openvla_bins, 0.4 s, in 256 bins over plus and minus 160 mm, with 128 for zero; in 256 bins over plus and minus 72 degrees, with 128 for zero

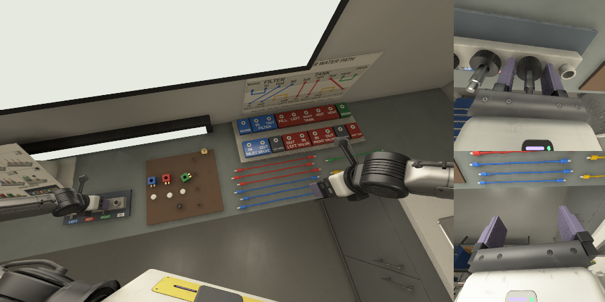R 307 98 505, -4 29 96, 94 -30 13, 94. L -552 234 740, -1 36 93, 100 -7 3, 48. Base. Head 12 69. Camera 837, 0 -36 -93

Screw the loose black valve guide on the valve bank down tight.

128 128 128 128 128 128 255 128 128 128 128 99 53 132 128 128 128 128 128
